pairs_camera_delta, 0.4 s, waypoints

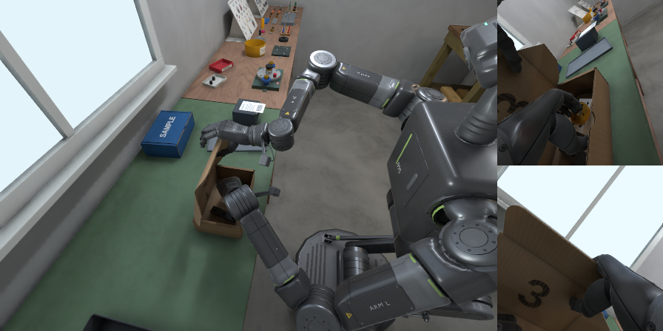R -115 -52 697, -65 41 64, -73 -55 -40, 38, tips 15 20 124, 21 73 125, 4 74 125, -13 74 122, -28 75 109. L -48 113 778, -7 56 83, 29 80 -52, 53, tips 15 -14 124, 20 -82 125, 4 -81 125, -13 -81 122, -27 -83 109. Base. Camera 1489, 0 -67 -74

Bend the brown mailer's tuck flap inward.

R: position x=-7 y=+12 z=+18 rotation rx=+1.9 ry=-5.4 rz=+5.0 grip=-1 thumb thumb_x=+0 thumb_y=+0 thumb_z=+0 middle middle_x=+0 middle_y=+1 middle_z=+0 ring ring_x=+0 ring_y=+0 ring_z=+0 little little_x=+0 little_y=+0 little_z=+0 | L: position x=-1 y=+7 z=+8 rotation rx=-1.5 ry=+0.5 rz=-0.4 thumb thumb_x=+0 thumb_y=+0 thumb_z=+0 index index_x=+1 index_y=+1 index_z=+0 middle middle_x=+0 middle_y=+0 middle_z=+0 ring ring_x=+0 ring_y=+0 ring_z=+0 | base forward=+0 left=+0 turn_left=+0.0
